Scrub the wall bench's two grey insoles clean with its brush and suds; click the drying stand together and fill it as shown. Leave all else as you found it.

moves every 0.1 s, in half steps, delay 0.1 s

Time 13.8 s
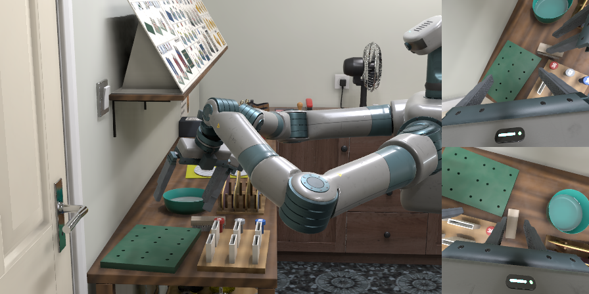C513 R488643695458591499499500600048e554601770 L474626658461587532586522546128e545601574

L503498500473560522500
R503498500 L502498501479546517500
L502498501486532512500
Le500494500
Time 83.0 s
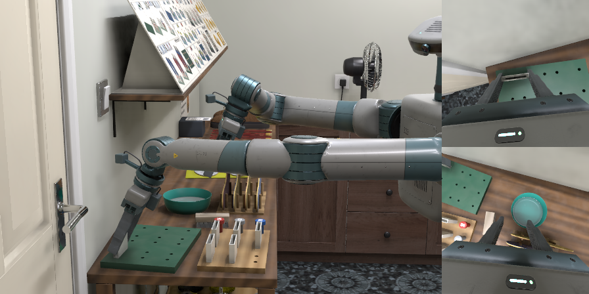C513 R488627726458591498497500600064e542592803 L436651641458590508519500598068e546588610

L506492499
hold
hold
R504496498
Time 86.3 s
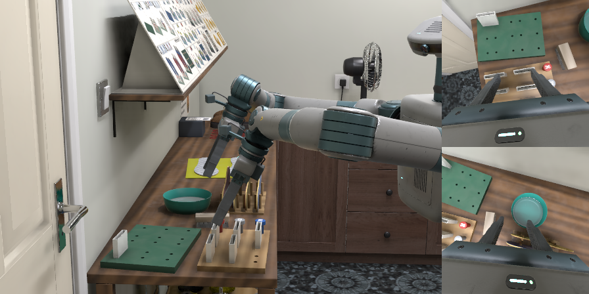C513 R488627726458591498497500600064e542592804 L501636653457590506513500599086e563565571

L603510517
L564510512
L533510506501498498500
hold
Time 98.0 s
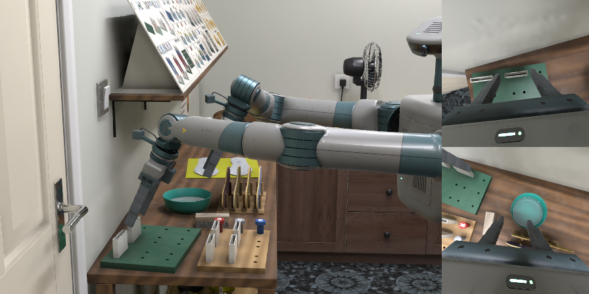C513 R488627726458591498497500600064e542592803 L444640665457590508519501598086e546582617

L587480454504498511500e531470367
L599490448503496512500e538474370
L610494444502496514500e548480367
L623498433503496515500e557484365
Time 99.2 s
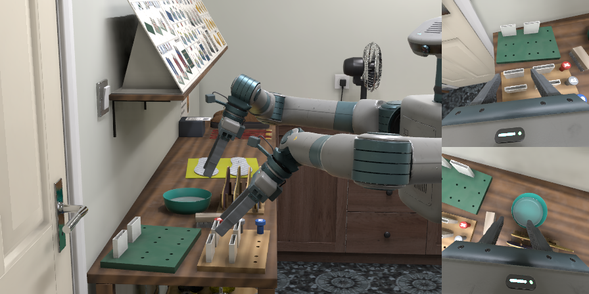C513 R488627726458591498497500600064e542592804 L501636635433574508511500599086e575574552

hold
L507502498500500500500
hold
hold
hold
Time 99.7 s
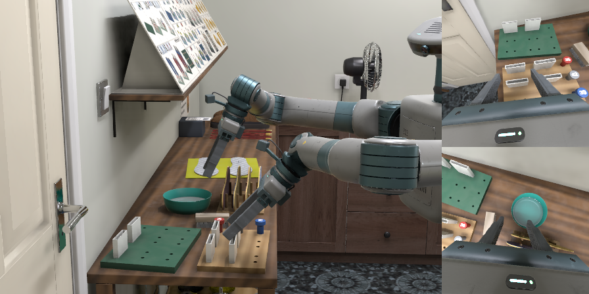C513 R488627726458591499497500600064e542592803 L504637633432573508511500599086e578575549

hold
hold
L500498500
hold
hold
L502500501
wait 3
L502504501
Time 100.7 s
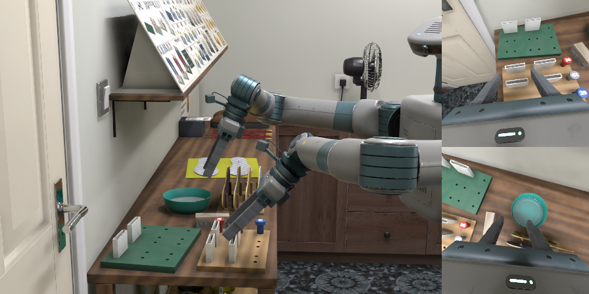C513 R488627726458591499497500600064e542592803 L504637633432573508511500599086e578576549

L503514502
L503532502499500502500
L504546501
L504554501
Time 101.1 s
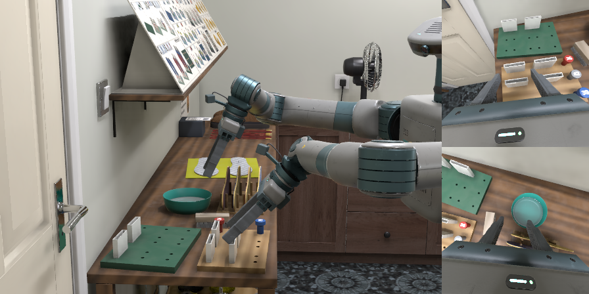C513 R488627726458591499497500600064e542592803 L504641634432573508511500599086e577577549

L503552500e492534504
L503540500
L503526500
L503512500
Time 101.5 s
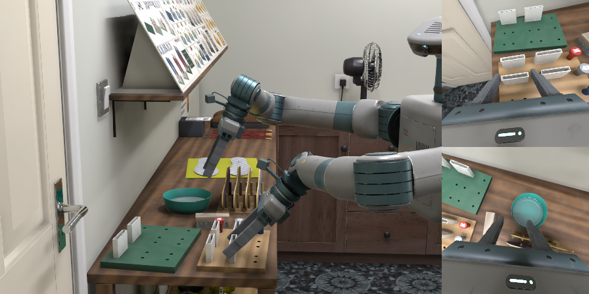C513 R488627726458591499497500600064e542592803 L504649634432573507511500599086e576583550

hold
hold
hold
hold
L501498498500498500460
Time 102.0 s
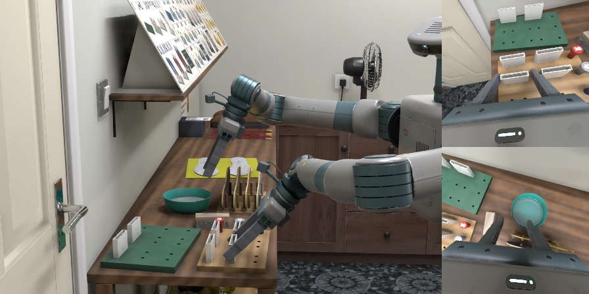C513 R488627726458591499497500600064e542592803 L504650634432573507511500599086e576584550

L500498500500498500460
L502498501500500500460
L502498501500500500490
L503496500500500500490
L503494500500500500490
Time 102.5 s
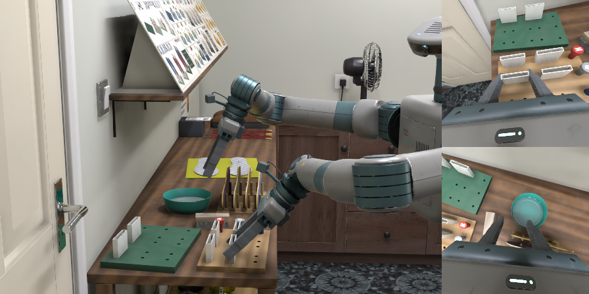C513 R488627726458591499497500600064e542592803 L504650634432573507511500599068e575584550

L503486500
L501478498
L498460499
L493444499
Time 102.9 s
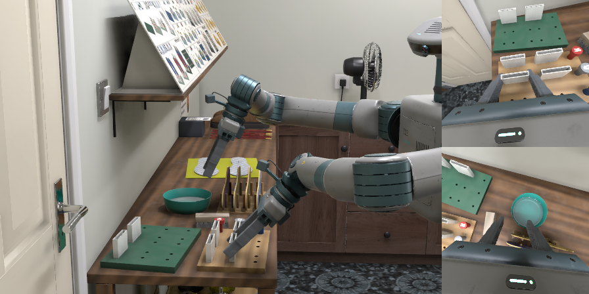C513 R488627726458591499497500600064e542592803 L504649634432573507511500599068e576583550

L476428502500502500500e501450508
L455420503500504500500
L424426507500506500500
L397446508500506500500
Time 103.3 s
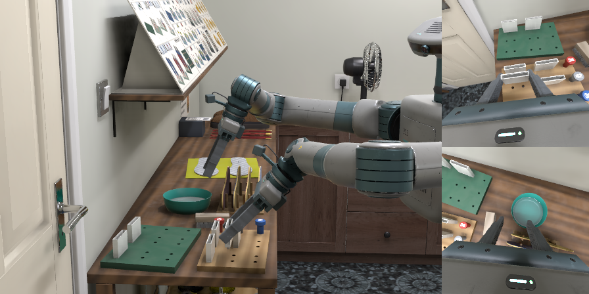C513 R488627726458591499497500600064e542592803 L500639634432573508511500599068e576576551

L373472510500506500500e460492548
L359500512500506500500e449508559
L353520512500506503500e444522565
L352534511500506503500
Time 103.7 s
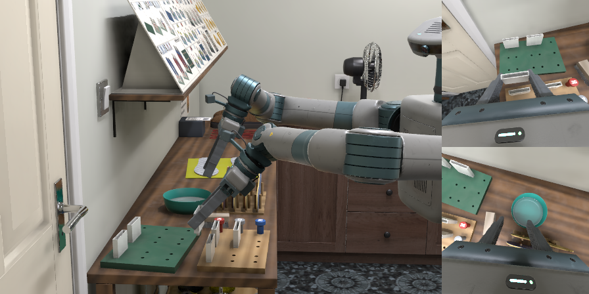C513 R488627726458591499497500600064e542592803 L480632636433574510515500599068e571573557

L366542509
L385546507500504503500
L417544506
L449540503
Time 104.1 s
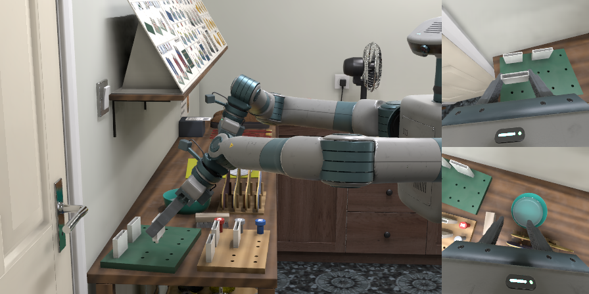C513 R488627726458591499497500600064e542592803 L457639637434574512518500598068e561579569

L478532503
L494522498
L501512498
hold
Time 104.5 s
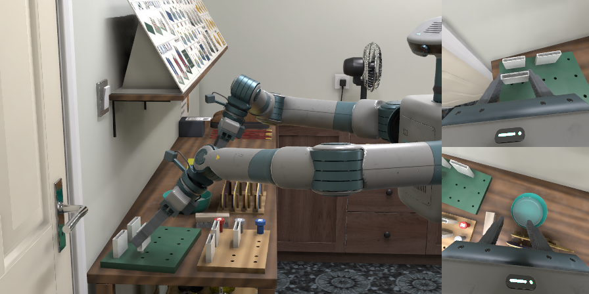C513 R488627726458591499497500600064e542592803 L450645638433573513519500598068e558584573

hold
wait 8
L503500500
L503502500502502501500
L503506500
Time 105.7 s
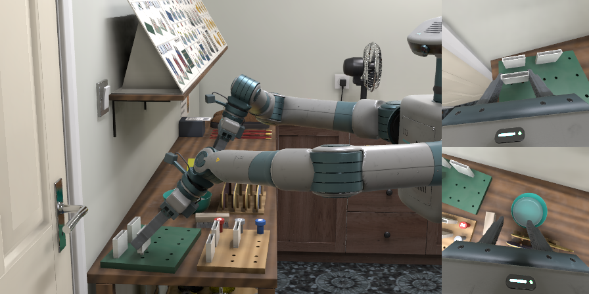C513 R488627726458591499497500600064e542592804 L450646638433573513519500598068e558584573

L504508498
L504510498e498506503
L503512500e495506506
L503516500e495510506
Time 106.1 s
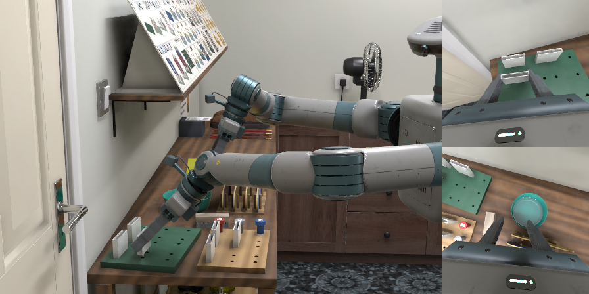C513 R488627726458591499497500600064e542592804 L450647638433573514520500598068e558585573

L502520501e494516508
L500528500e497520508
L500532500
L500532500
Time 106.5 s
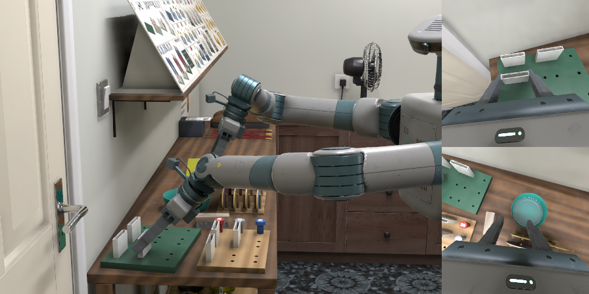C513 R488627726458591498497500600064e542592804 L450649638432572514520500598068e558586573

L498532499
L501518498
L501510498
L501502498
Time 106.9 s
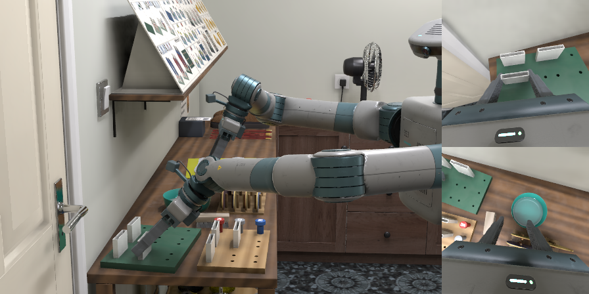C513 R488627726458591498497500600064e541593803 L450650638432572514520500598068e558587573

L503494500
L503492500
hold
hold
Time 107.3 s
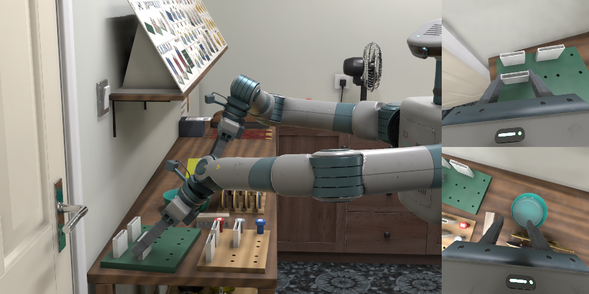C513 R488627726458591499497500600064e541593803 L450650638433573513520500598068e558587573

L503492500500500500518
hold
hold
hold
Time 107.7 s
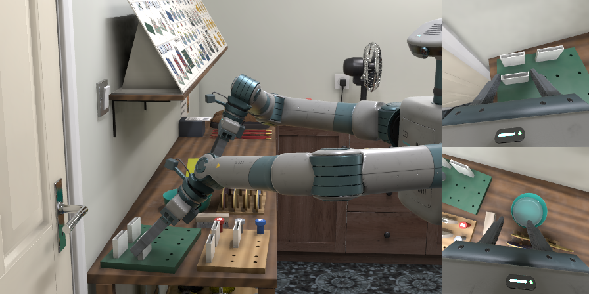C513 R488627726458591498497500600064e541593803 L450649638433573513520500598086e558586573

hold
L501496498
L503490500
L503474500
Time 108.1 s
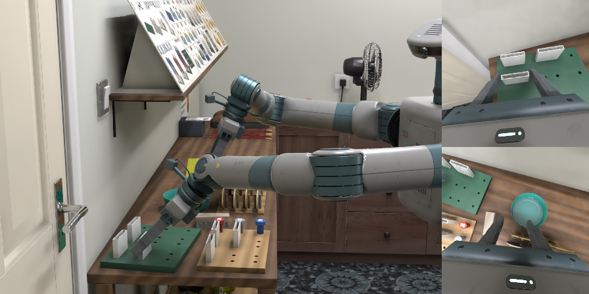C513 R488627726458591499497500600064e542593803 L450649638433573513520500598086e558586573

L506460499
L516444502
L532436507
L562442518500498500500e516458482
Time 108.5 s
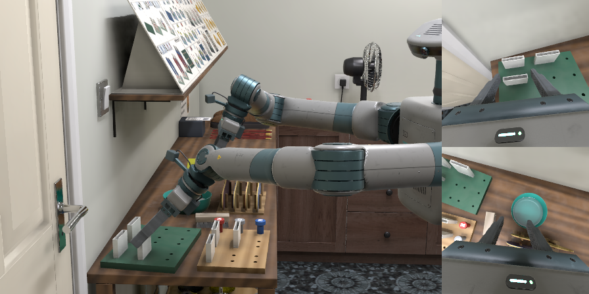C513 R488627726458591499497500600064e542593803 L451643638433573513520500598086e559583572

L591456530500496500500
L619476539500494500500
L637488546500494500500
L646494550500494500500e512484484
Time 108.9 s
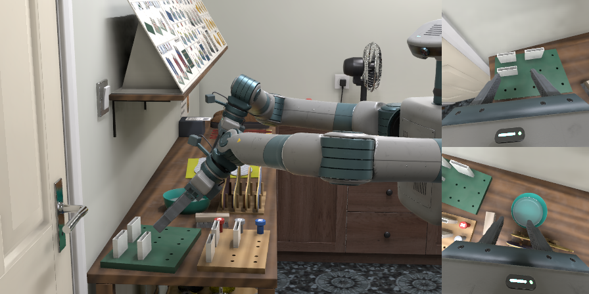C513 R488627726458591498497500600064e542593803 L466636644432573512517500599086e562577569

L651498554501494498500e505484496
L647500552500492497500e498478509
L641504549500492497500e492486517
L619506542e488490521
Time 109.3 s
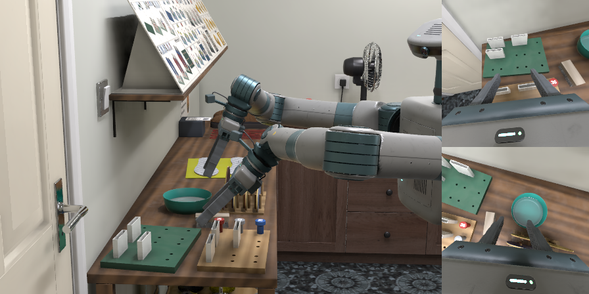C513 R488627726458591498497500600064e541593803 L491635653432572509513500599086e564574566

L594508533501496498500e488498521
L561508520
L535510510
hold
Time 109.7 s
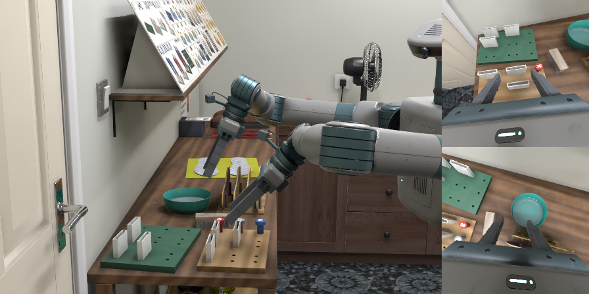C513 R488627726458591498497500600064e541593803 L505636658432573508511499599086e562572570

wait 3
L503498500
hold
hold
L503504500
L502514501
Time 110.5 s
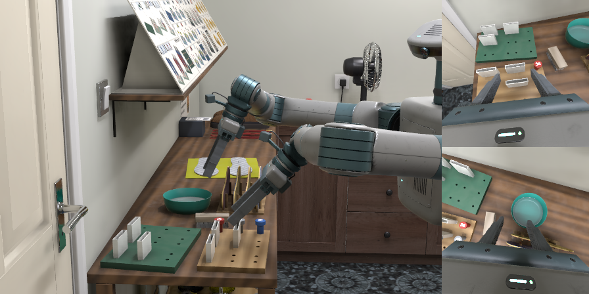C513 R488627726458591498497500600064e541593803 L506637658432573508511499599086e562573570

L503532502499500502500
L502546501e488530506
L503554500
L503552500
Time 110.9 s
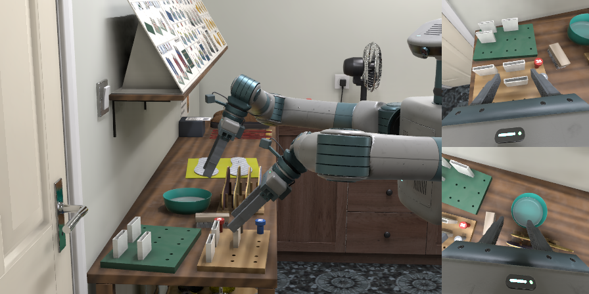C513 R488627726458591499497500600064e541593803 L506643659432573507511500599086e561576571

L503542500
L503526500
L501512498
hold
